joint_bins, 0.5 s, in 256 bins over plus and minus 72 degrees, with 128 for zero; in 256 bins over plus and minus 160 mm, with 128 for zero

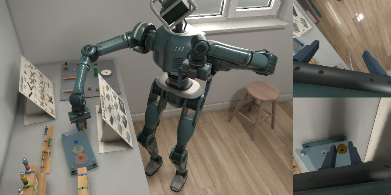R joints 76 41 -101 70 -94 67 150, 535 -295 834, 0 0 -100, -87 49 0, 30. L joints 139 57 -105 109 -56 107 -124, 358 260 1248, 0 0 -100, -4 100 0, 110. Torso joints 449. Base. Camera 1227 604 1932, -65 -43 -63, -57 82 2

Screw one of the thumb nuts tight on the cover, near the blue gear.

131 128 123 129 131 126 56 68 128 128 128 127 128 129 128 255 126 128 128 128
